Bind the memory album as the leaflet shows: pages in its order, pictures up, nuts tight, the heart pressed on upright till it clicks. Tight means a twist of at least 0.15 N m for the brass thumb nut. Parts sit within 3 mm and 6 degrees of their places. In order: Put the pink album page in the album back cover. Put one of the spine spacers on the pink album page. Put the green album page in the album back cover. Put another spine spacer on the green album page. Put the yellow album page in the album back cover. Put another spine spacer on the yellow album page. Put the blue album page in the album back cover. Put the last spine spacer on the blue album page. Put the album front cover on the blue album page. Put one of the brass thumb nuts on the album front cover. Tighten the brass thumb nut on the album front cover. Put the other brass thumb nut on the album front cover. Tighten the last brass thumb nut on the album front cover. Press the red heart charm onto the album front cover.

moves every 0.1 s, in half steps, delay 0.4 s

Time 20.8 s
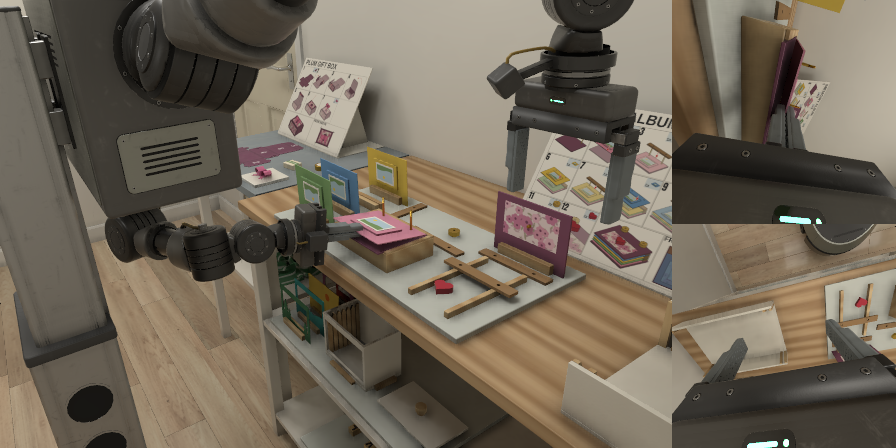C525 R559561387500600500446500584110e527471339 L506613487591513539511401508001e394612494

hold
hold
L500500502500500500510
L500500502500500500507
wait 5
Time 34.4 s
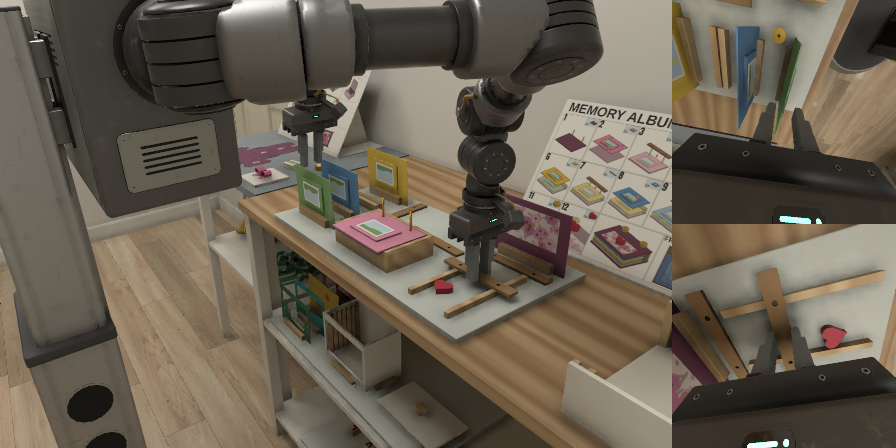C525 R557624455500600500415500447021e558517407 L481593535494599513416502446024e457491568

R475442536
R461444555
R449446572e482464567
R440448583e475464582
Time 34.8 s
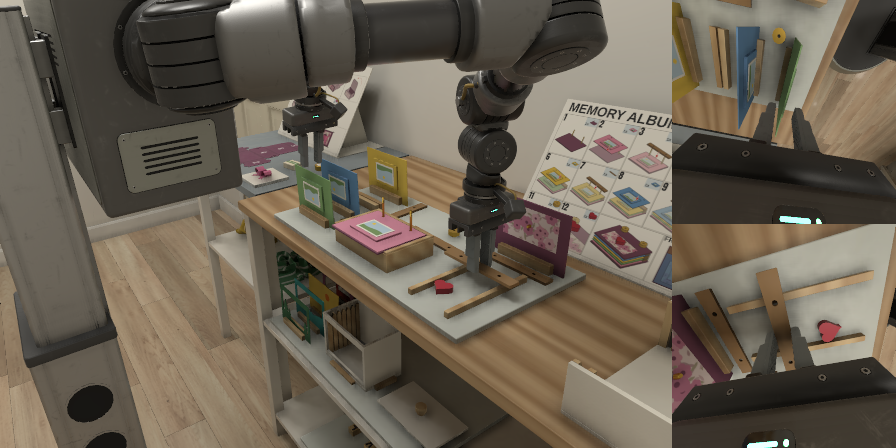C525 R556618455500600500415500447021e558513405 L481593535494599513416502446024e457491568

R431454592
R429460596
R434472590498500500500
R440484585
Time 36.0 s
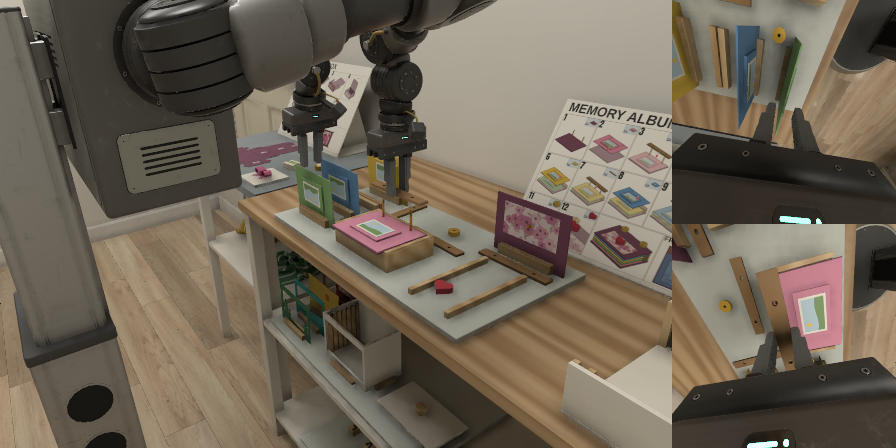C525 R525600498500600498415499447021e540503446 L481593535494599513416502446024e457491568

hold
hold
hold
R500502500
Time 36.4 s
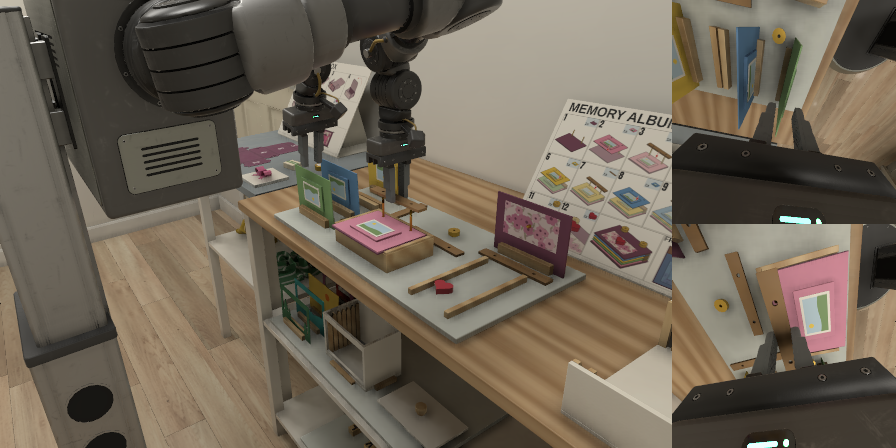C525 R525603498500600499415500447021e540506447 L481593535494599513416502446024e457491568

R498504500
R498508500
R500508500
R500510500
R500510500
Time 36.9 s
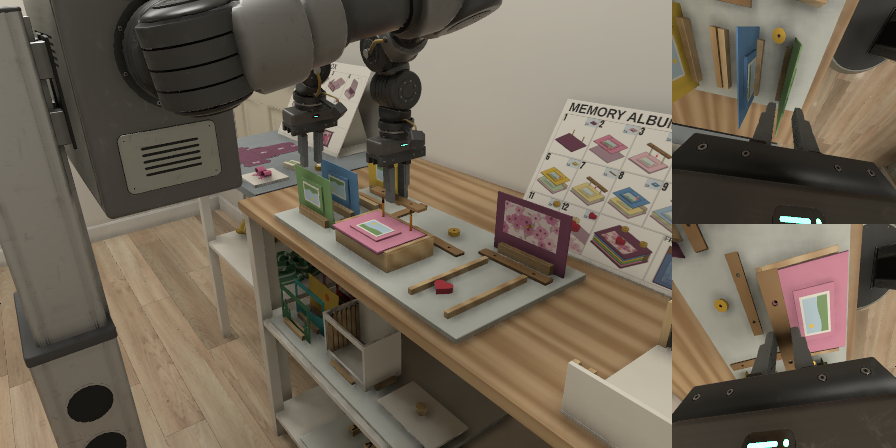C525 R525603498500600499415500447021e540506447 L481593535494599513416502446024e457491568

R500510500
R500510500
R500510500
R500510500
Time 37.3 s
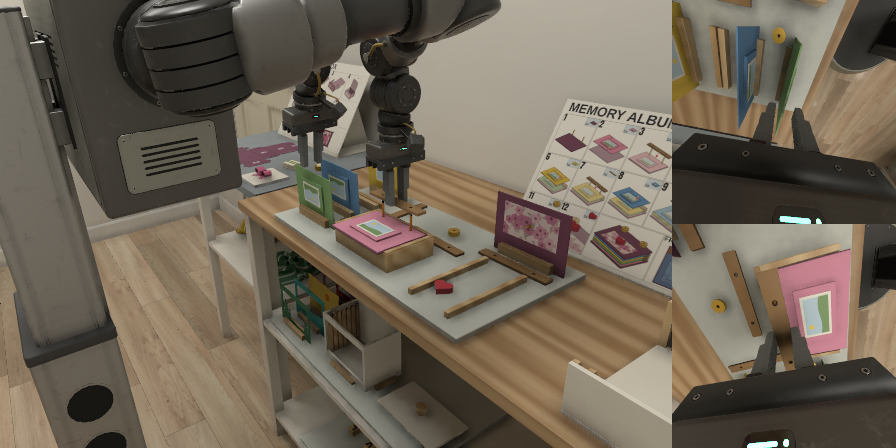C525 R525605499500600499415500447021e540507447 L481593535494599513416502446024e457491568

R500510500
R500510500
R500510500
R500510500
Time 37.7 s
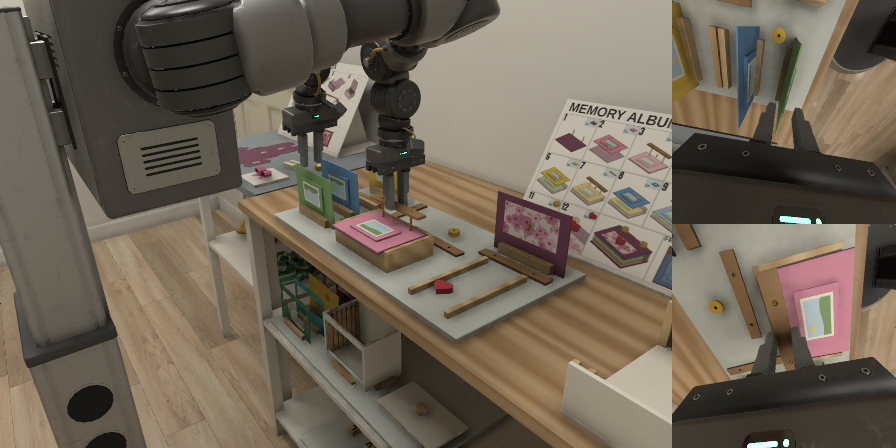C525 R525607499500600499415500447021e540509448 L481593535494599513416502446024e457491568

R498510500
R498510500
R500510498
R500510498
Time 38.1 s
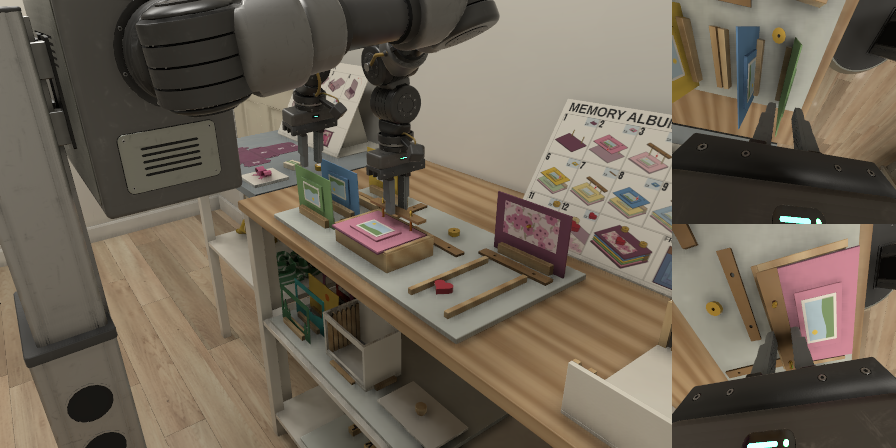C525 R525609499500600499415500447021e540511448 L481593535494599513416502446024e457491568

R500508500
R500508500
R500510500
R500510500
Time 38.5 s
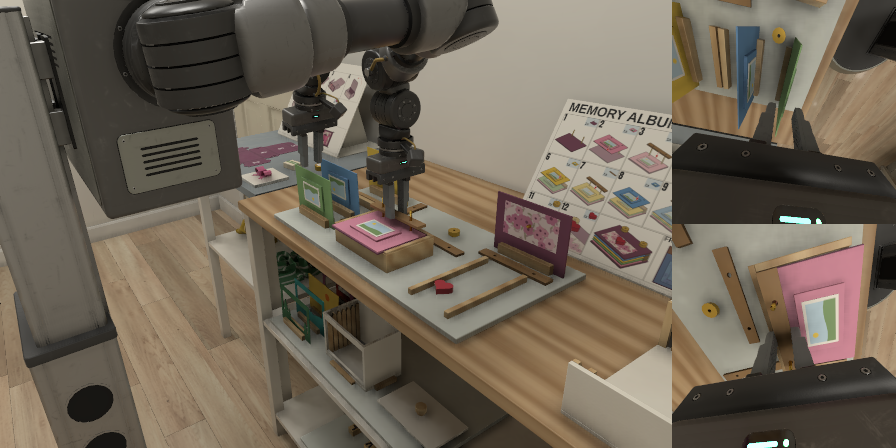C525 R525612498500600499415500447021e540512448 L481593535494599513416502446024e457491568

R500510500
R500508500
hold
hold
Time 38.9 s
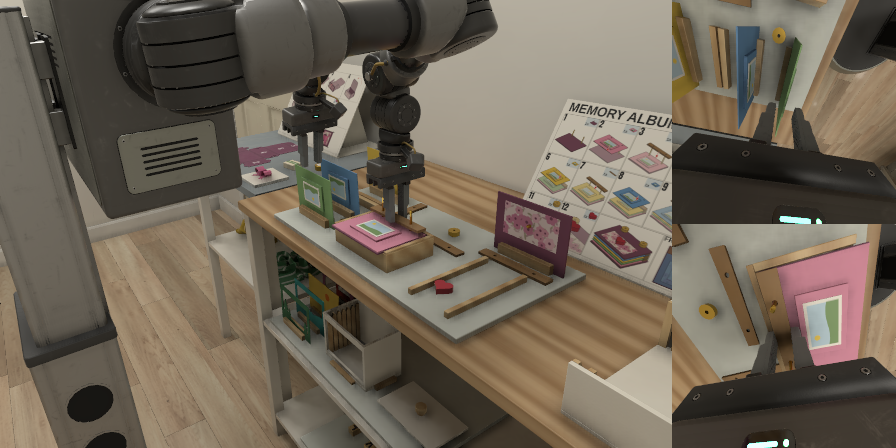C525 R525614499500600499415500447021e540514448 L481593535494599513416502446024e457491568

hold
R500500500
R502500500500500498510
R502500500500500498505
R500500500500500500500
R500500500
R500498500
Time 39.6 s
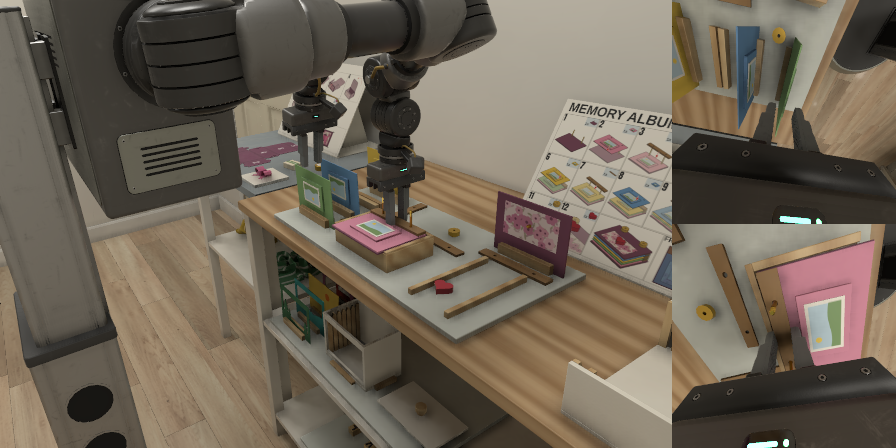C525 R525615499500600499415500447021e540515449 L481593535494599513416502446024e457491568

R500490500
R500476500 L500502500
R500448500 L500512500
R500426496500500500510e503442488 L498524500502500500500
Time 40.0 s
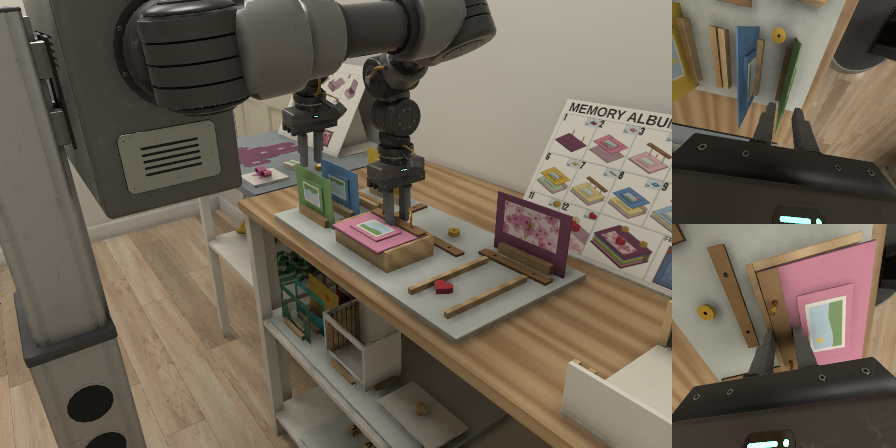C525 R525615499501600499415500447026e540515449 L481593535494599513416502446024e457491568

R510444475 L498532500
R523478450 L500530500
R535494423 L502524498
R545496404 L504516498
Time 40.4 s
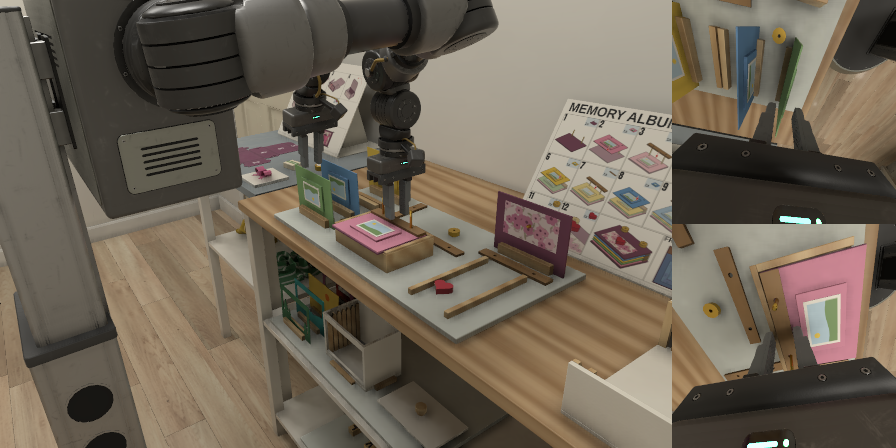C525 R525609499501600499415500447026e540511448 L481594535494599513416502446024e457492568

R548496394502500502500e546484396 L500510498
R546494394 L498504498500500500476
R541492403
R536494415 L500500500
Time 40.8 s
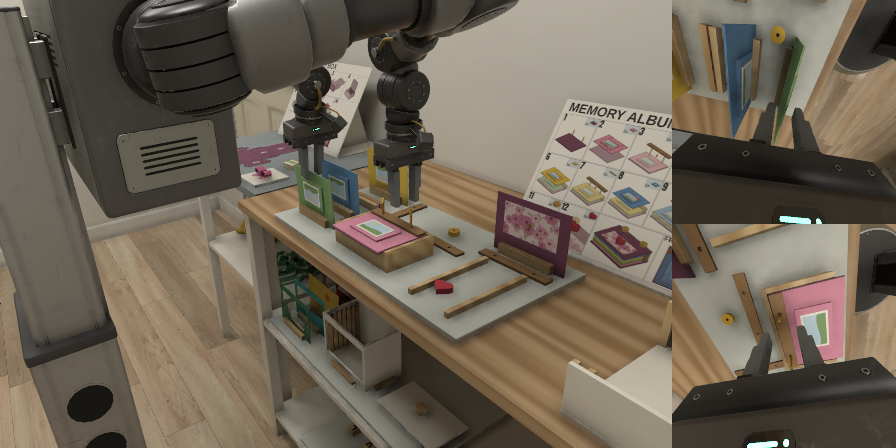C525 R530602489501600499415500447036e546505438 L481600535494599514416503446024e459497567

R532496431
R527496442
R520498454500498500500
R515498465
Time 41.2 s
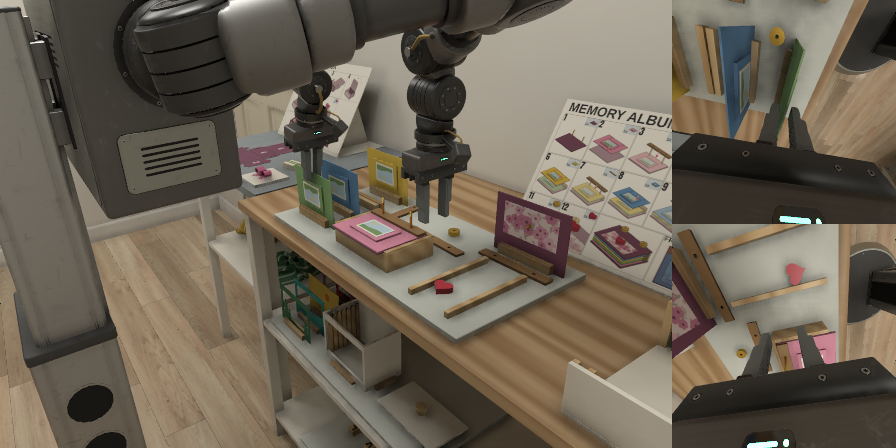C525 R540601467500600500415500447036e554502416 L481602535494599514416503446007e459498567

R508498481
hold
R500500500
hold
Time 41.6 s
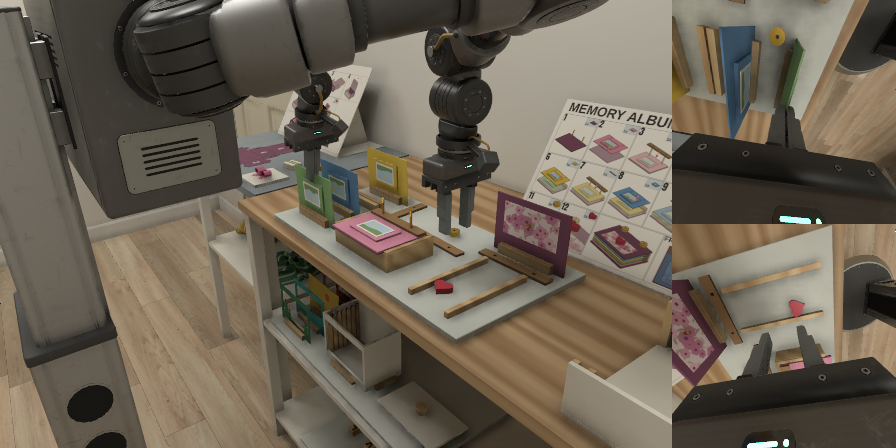C525 R546600454500600500416500446036e557501402 L481602535494599514416503446001e459498567

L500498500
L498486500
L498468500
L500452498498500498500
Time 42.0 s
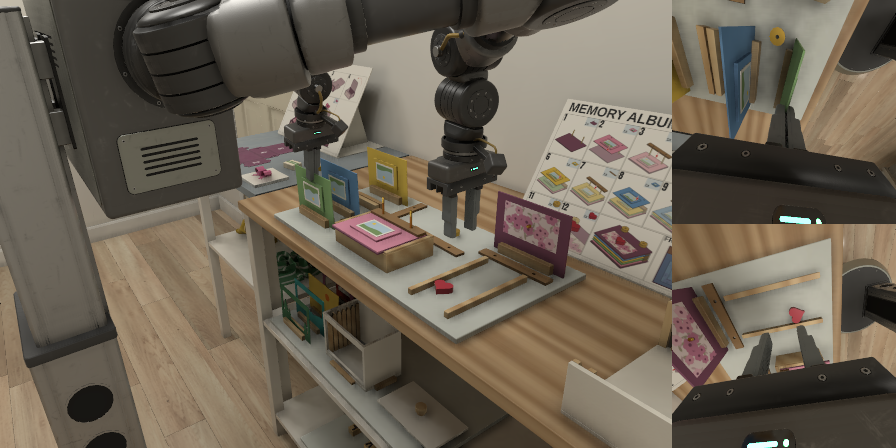C525 R547600452500600500416500446036e557501399 L481602535494599514416503446001e460498567

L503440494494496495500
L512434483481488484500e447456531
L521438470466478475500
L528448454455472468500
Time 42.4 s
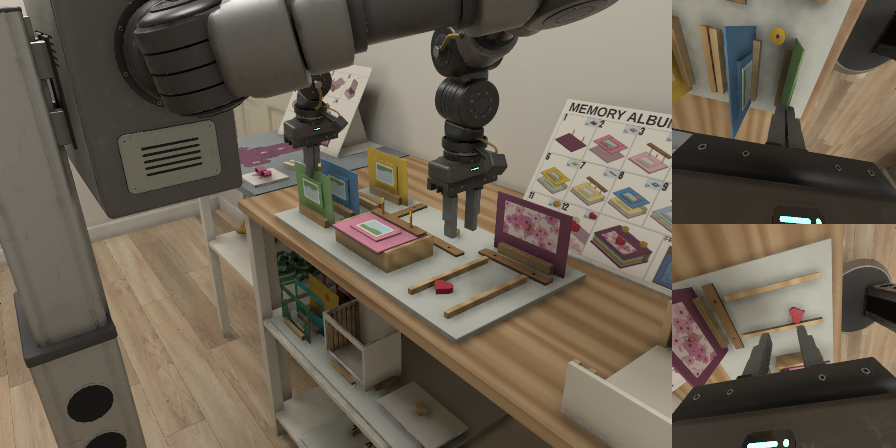C525 R547600452500600500416500446036e557501399 L481598535494599514416503446001e459496567

L533462447449468467500
L537474441443464469500
L538484437440462473500
L536492439438458474500e436588544
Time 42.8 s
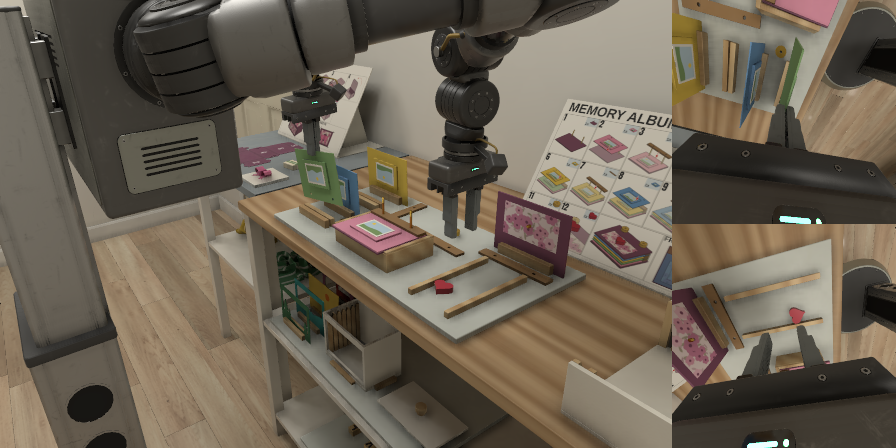C525 R547600451500600500416500446036e557501399 L484585531505600501421504438001e448488574

L533496441436454474500
L529502442434450476500
L527504446434448478500
L526508452438446480500
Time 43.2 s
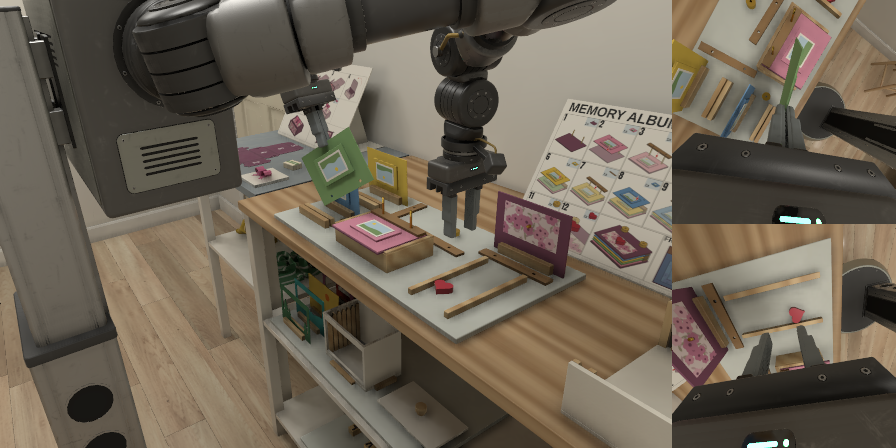C525 R547600452500600500416500446036e557501399 L491579519531589468439492421001e432499586

L524510458439444482500
L519512464443446485500
L515514471451450486500e464662449
L512516475457454486500
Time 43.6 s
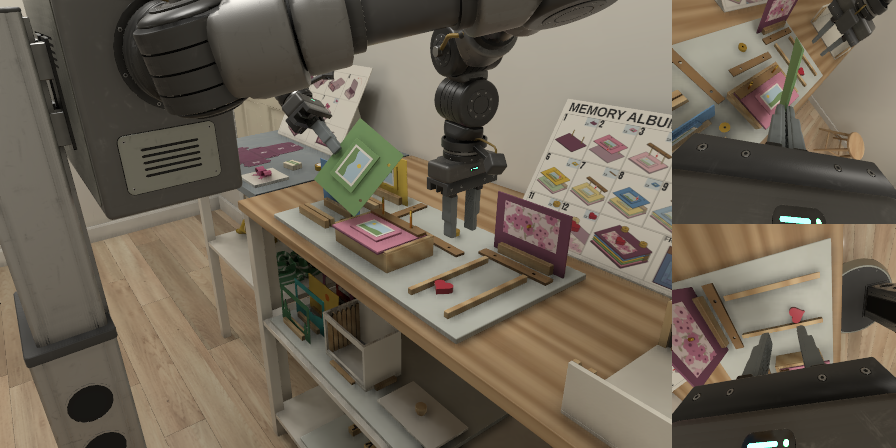C525 R547600452500600500416500446036e557501399 L498579506560561448466461415001e421523592

L510518477459456486500
L510520479459452486500
L510522479455448486500
L506528478453442484500
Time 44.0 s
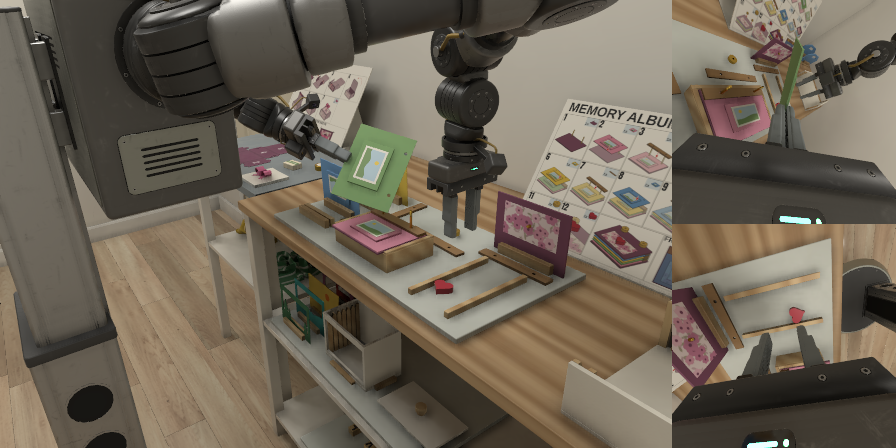C525 R547600452500600500416500446036e557501399 L503581498584533457490431428001e414555586

L504536478451438484500
L500542478451436484500e472590279
L498544478453436482500e485554292
L496546478463446485500e479528315
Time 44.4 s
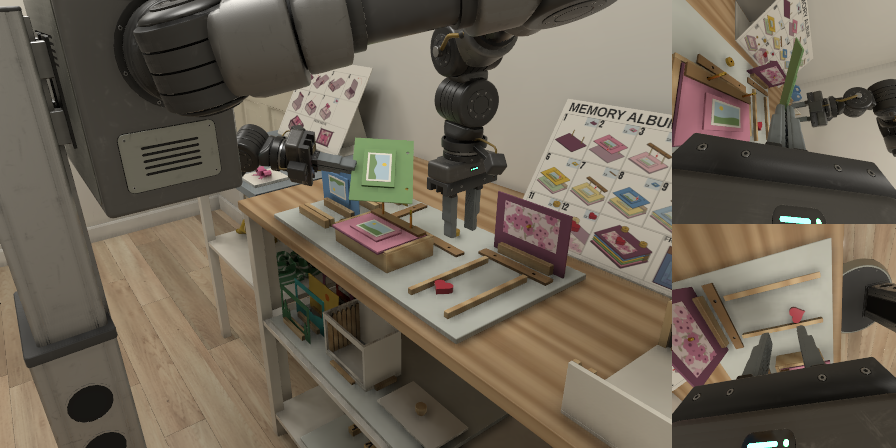C525 R547600452500600500416500446036e557501399 L506584494597514480503412452001e406590560

L496550478473460490500e479510356
L495550484484478495500
L499540494
L500524498
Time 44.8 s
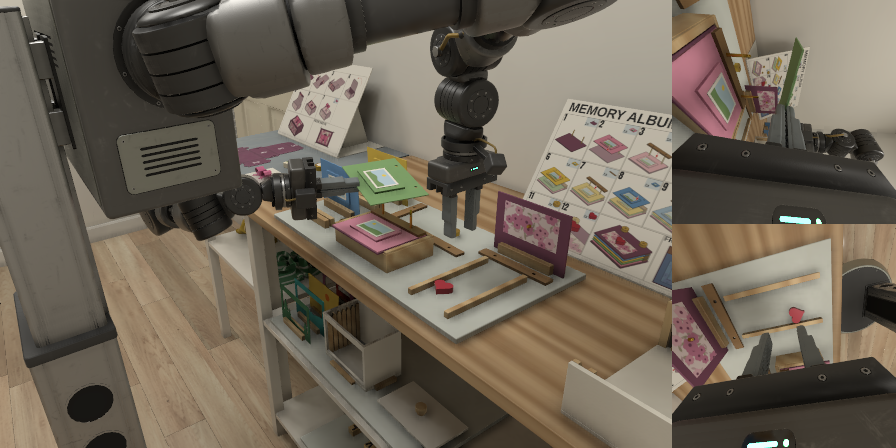C525 R547600452500600500416500446036e557501399 L506592490598501522504401487001e400611517

L500508500
hold
hold
hold
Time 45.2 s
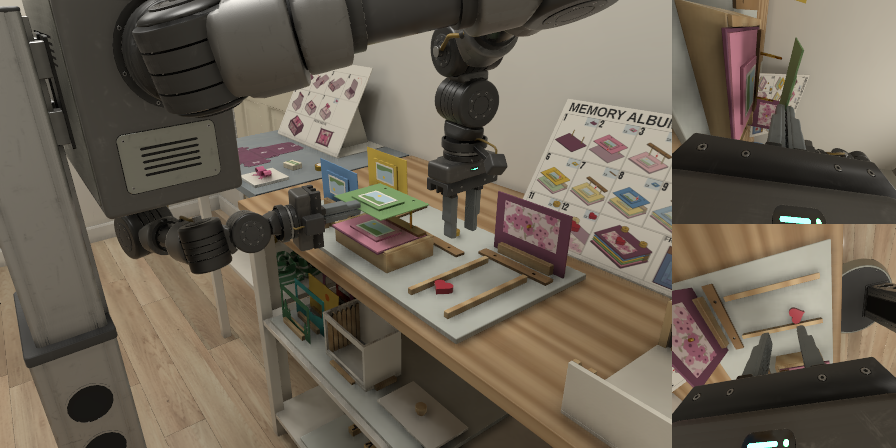C525 R547600451500600500416500446036e557501399 L506601487592500540500400500001e397612498

L498500500
L496500498
L493500493500502498500
L491500491
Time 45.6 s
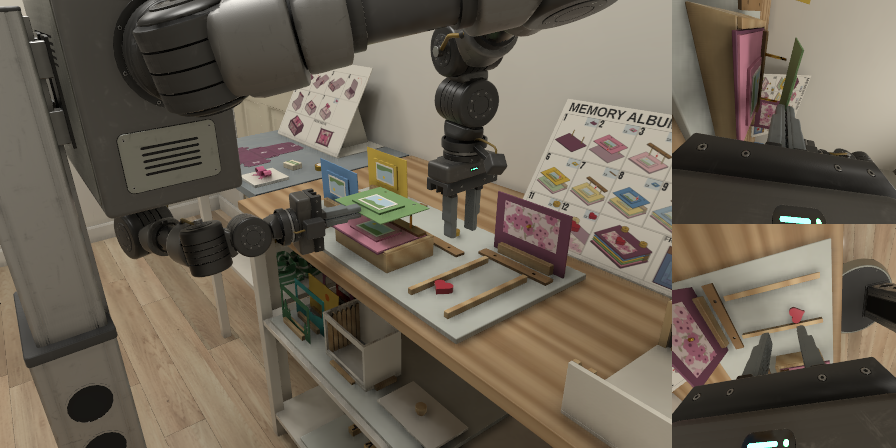C525 R547600452500600500416500446036e557501399 L506602487592500540500400500001e396612498

L492502495
L496504498
L498506500
L500508500
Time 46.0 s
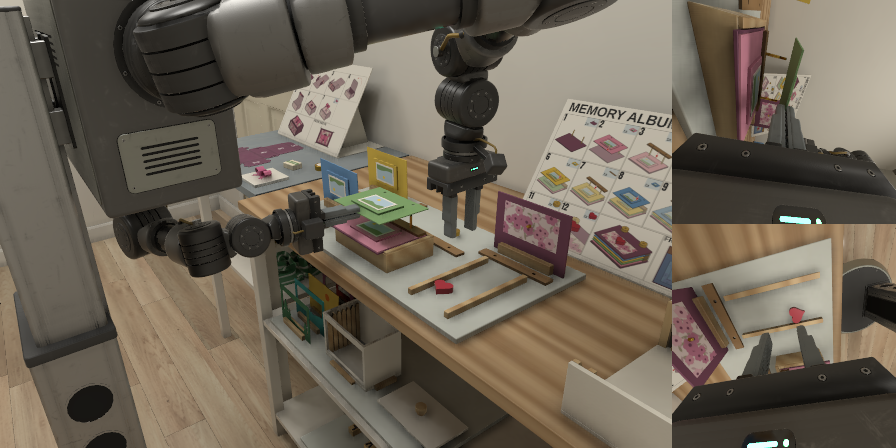C525 R547600452500600500416500446036e557501399 L505602486592500539500400500001e396612498

L500508500
L500510500
L500510500
L500510500
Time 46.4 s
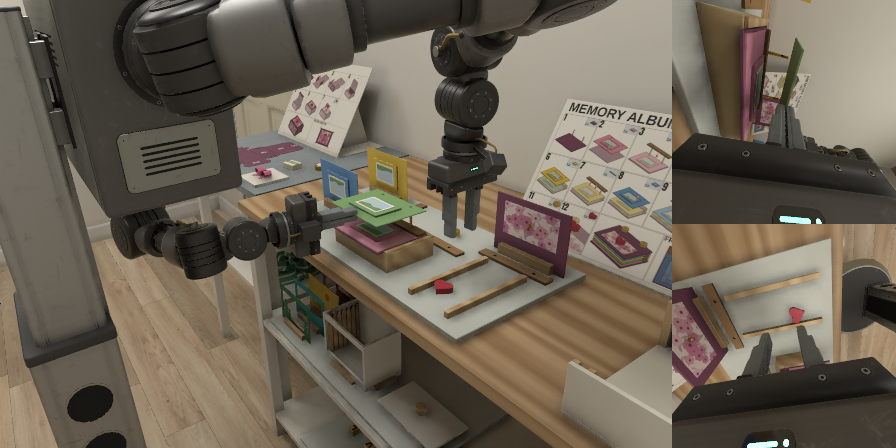C525 R547600452500600500416500446036e557501399 L504603485592500539499400500001e395612497

L500510500500500502500
L500508500
L500508500498500504500
L500508500
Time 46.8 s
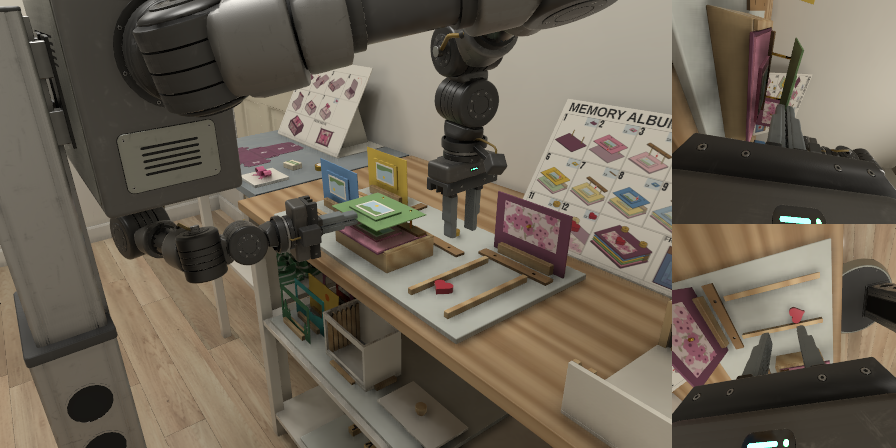C525 R547600452500600500416500446036e557501399 L504605485592500539499400500001e394612497

L500506500498500502500
L500508500498500504500
L500508500498500504500
L500508500498500504500
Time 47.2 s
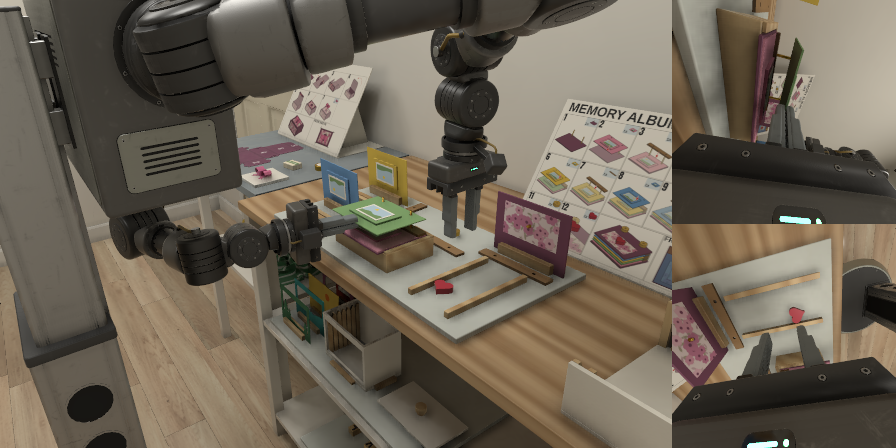C525 R547600452500600500416500446036e557501399 L504607485592501539501400501001e394612497

L500508500
L500506500498500502500
L500508500498500502500
L498510500
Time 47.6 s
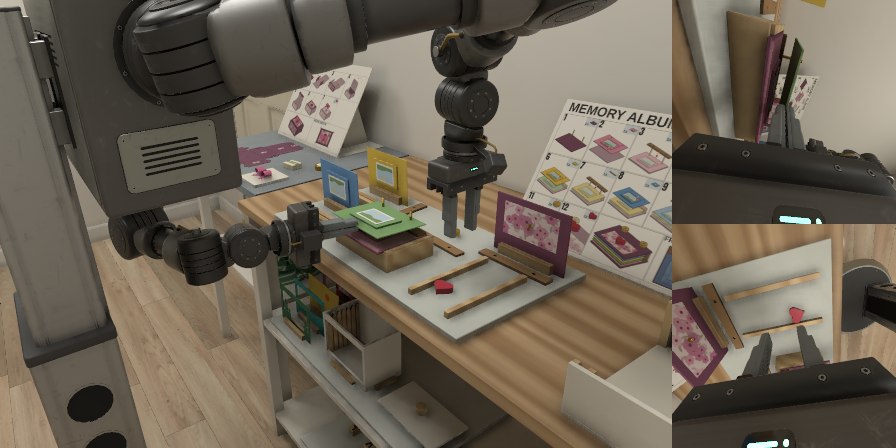C525 R547600452500600500416500446036e557501399 L504609485592504539503400503001e394612497

L498508500
hold
hold
L500500500500500502510
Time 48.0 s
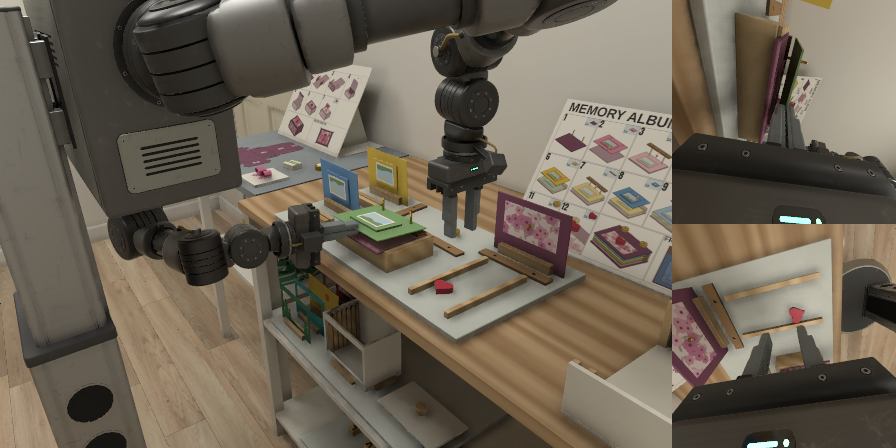C525 R547600452500600500416500446036e557501399 L504611485592506539505400504001e394612496

L500500500500500502507
L500500500500500500500
hold
hold
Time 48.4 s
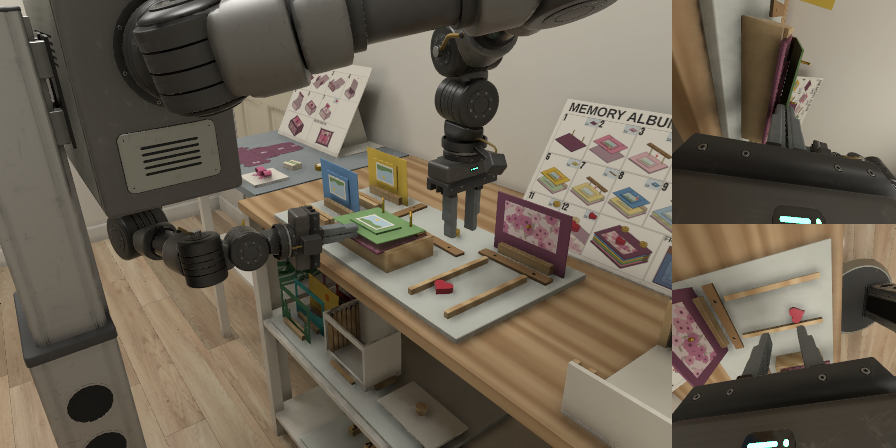C525 R547600452500600500416500446036e557501399 L504612485592507539505400504001e393612496

L496498498
L488498495
L481500490
L477500486e486500497
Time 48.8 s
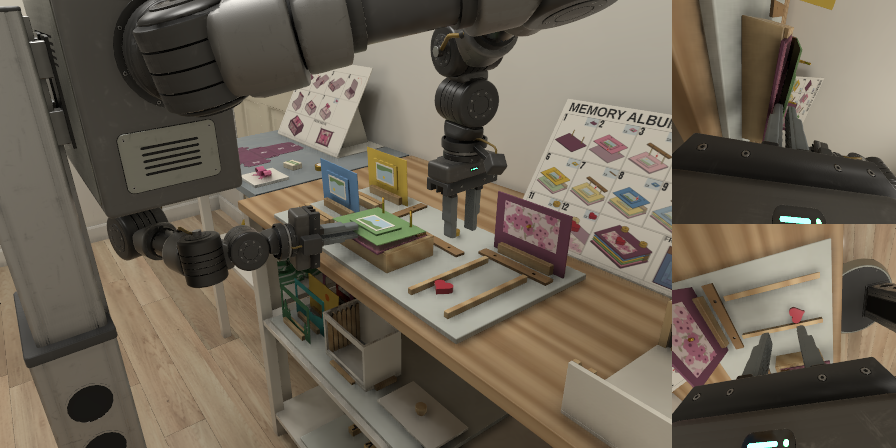C525 R547600452500600500416500446036e557501399 L504612485592507539506400504006e393612496

L477492486
L481482488500500500518
L490474497509512507500
L501468508527532516500
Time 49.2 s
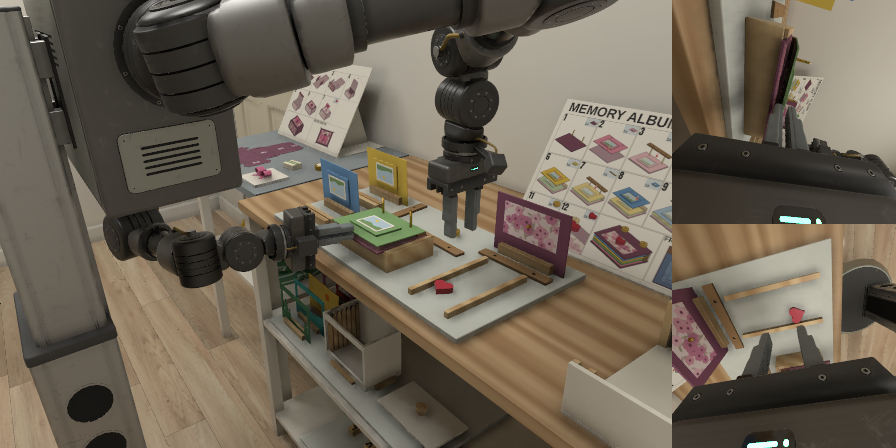C525 R547600452500600500416500446036e557501399 L501612484592507539506400504006e391612496

L511466529538546522500
L518466546542554526500e525480671
L525468554544556526500e545456697
L527468557544556526500e559424712
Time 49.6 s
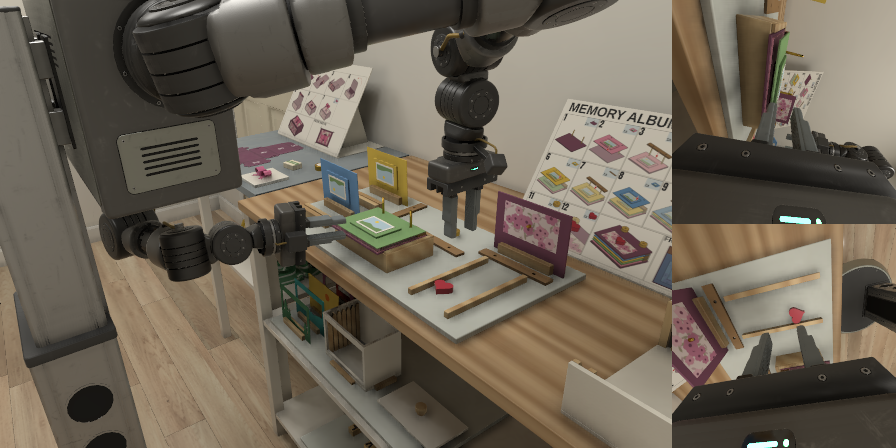C525 R547600451500600500416500446036e557501399 L498608482594509533510401498024e389612497

L523474554540548524500e564396707
L518480550534540521500
L514484543527534516500
L513486539523530514500
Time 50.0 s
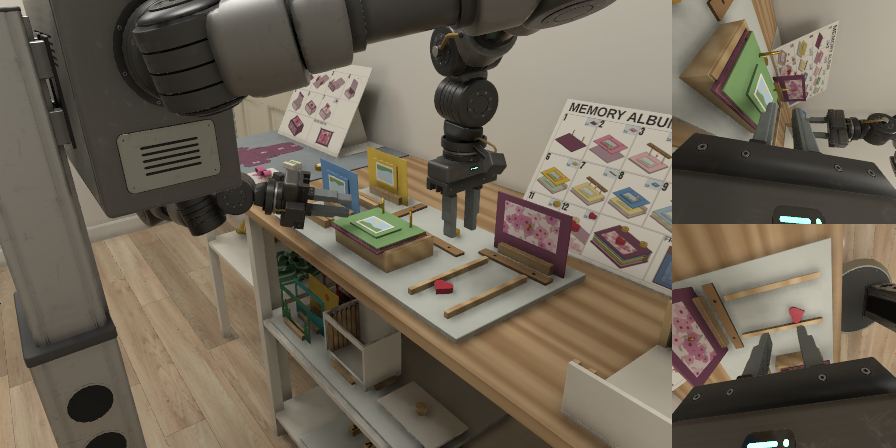C525 R547600452500600500416500446036e557501399 L502601491598522500520410462024e393607530

L513488537521528516500
L515488539523528516500
L516488546524530518500
L517488552528536521500
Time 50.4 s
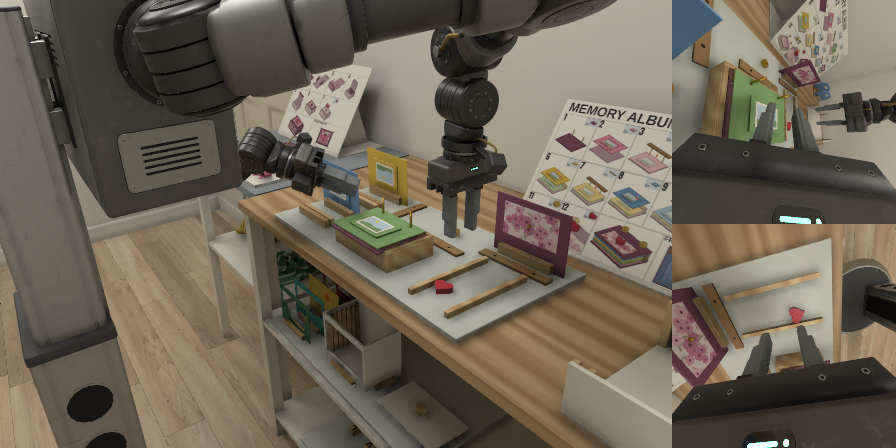C525 R547600452500600500416500446036e557501399 L506596501591537480517424437024e406584568

L521484562536544523500
L524482572542550528500
L527480583545552530500
L528478585545552532500e569380488
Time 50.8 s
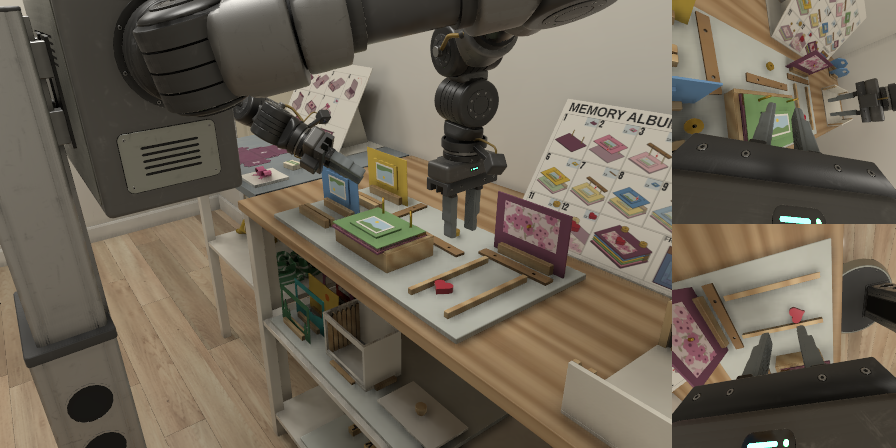C525 R547600452500600500416500446036e557501399 L509593510580551469509439422024e416556585

R503504516500502500500 L526480585545554532500e577388475
R506512541e496504544 L528480585545556530500e586396458
R512522569500504500500 L526484585545554530500
R516528594500504500500 L527486585547554530500
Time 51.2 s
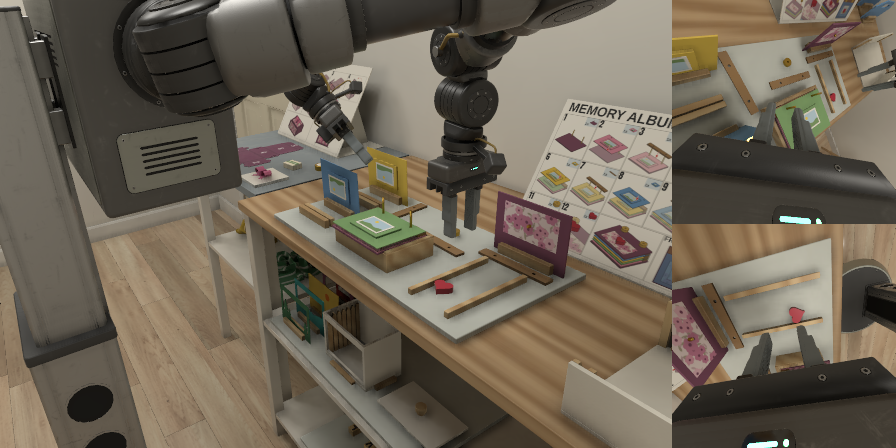C525 R547600452500600500416500446036e557501399 L514590526557574464486465407024e426529590

R515532600500504500500 L527494581547554530500
R516532594 L527498575546552528500
R513532579500502500500 L522508562544550526500
R508532565 L517520552542548524500
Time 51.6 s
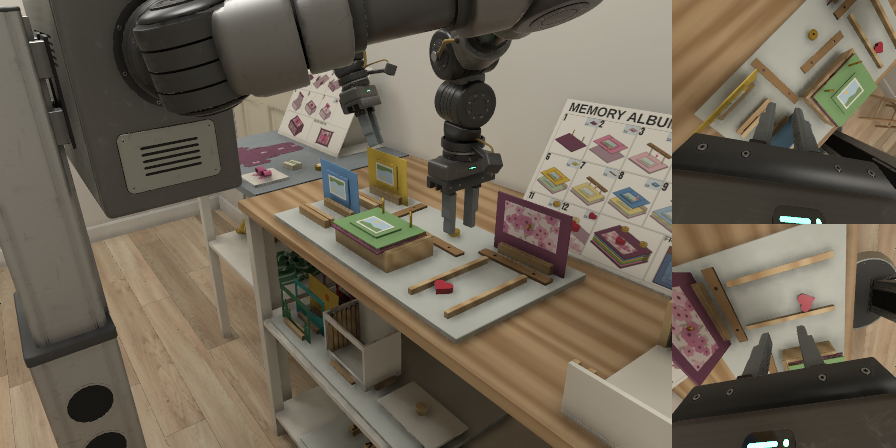C525 R549603462500600500415500448036e556503407 L519586544525594475454489412024e442508582

R506534543502502498500 L513528535532536519500
R504534520502502498500 L507532517519520512500
R501526506 L504526504510508505500
L500512500
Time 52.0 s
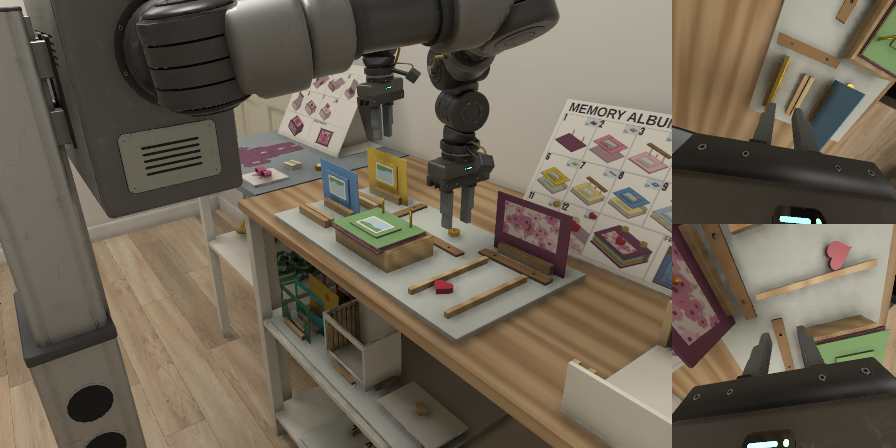C525 R551610481499600499414499450036e552510426 L524587559501600502424502435024e463498564

hold
hold
R500502500
R500516500
